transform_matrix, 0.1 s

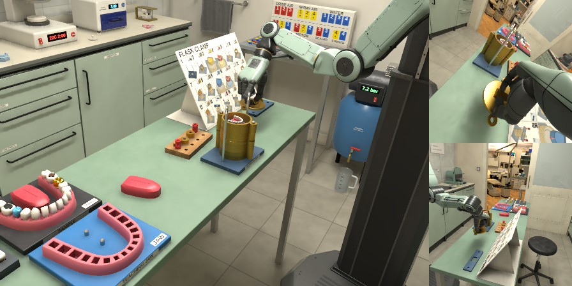R 132 -507 950, 1 3 -100, 100 8 2, 8, tips 22 36 129, 24 74 131, 8 54 76, -14 52 68. Base. Camera 1207 251 1489, -67 -57 -48, -68 73 6
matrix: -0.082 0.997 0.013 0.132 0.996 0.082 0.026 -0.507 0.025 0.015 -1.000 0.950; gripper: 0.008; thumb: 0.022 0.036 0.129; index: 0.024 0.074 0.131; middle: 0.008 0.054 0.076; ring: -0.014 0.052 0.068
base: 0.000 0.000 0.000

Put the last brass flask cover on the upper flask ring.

matrix: 0.058 0.998 0.017 0.153 0.998 -0.058 0.029 -0.497 0.030 0.015 -0.999 0.986; gripper: 0.000; thumb: 0.024 0.051 0.122; index: 0.027 0.059 0.123
